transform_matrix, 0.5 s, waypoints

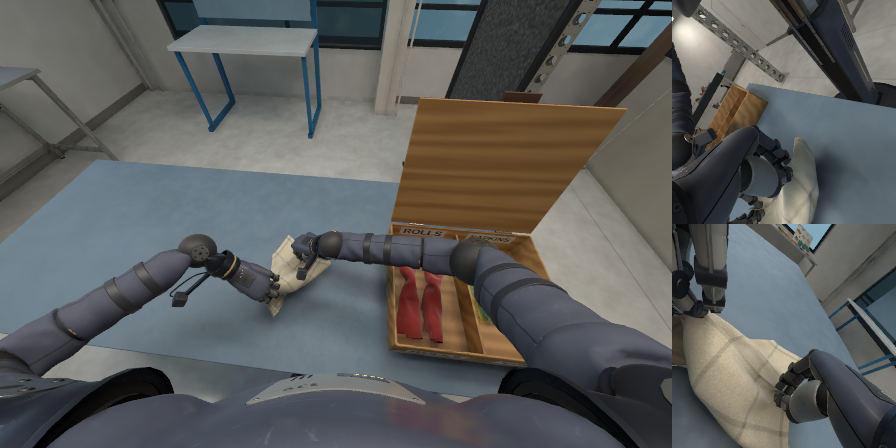R 468 105 33, 2 3 -100, 61 79 4, 0, tips 17 43 122, 21 58 125, 4 56 125, -12 52 122, -28 54 109. L 330 194 96, 18 -10 -98, 49 87 0, 0, tips 16 -45 122, 22 -57 126, 4 -53 124, -12 -50 122, -28 -52 109. Base. Head 0 54. Camera 123 0 716, 58 0 -81, 0 -100 0
right matrix: -0.789 0.614 0.024 0.468 0.614 0.789 0.032 0.105 0.001 0.040 -0.999 0.033; gripper: 0.000; thumb: 0.017 0.043 0.122; index: 0.021 0.058 0.125; middle: 0.004 0.056 0.125; ring: -0.012 0.052 0.122; little: -0.028 0.054 0.109
left matrix: -0.854 0.488 0.181 0.330 0.478 0.873 -0.101 0.194 -0.207 0.000 -0.978 0.096; gripper: 0.000; thumb: 0.016 -0.045 0.122; index: 0.022 -0.057 0.126; middle: 0.004 -0.053 0.124; ring: -0.012 -0.050 0.122; little: -0.028 -0.052 0.109
base: 0.000 0.000 0.000
head: 0.000 0.948

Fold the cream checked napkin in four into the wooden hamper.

right matrix: -0.821 0.570 0.006 0.480 0.571 0.821 0.013 0.122 0.003 0.014 -1.000 0.077; thumb: 0.017 0.056 0.117; index: 0.020 0.047 0.121; middle: 0.004 0.052 0.123; little: -0.027 0.053 0.109
left matrix: -0.838 0.522 0.159 0.333 0.513 0.853 -0.100 0.220 -0.188 -0.002 -0.982 0.125; thumb: 0.017 -0.057 0.117; index: 0.020 -0.046 0.122; middle: 0.004 -0.050 0.123; ring: -0.012 -0.049 0.122
head: -0.002 0.948
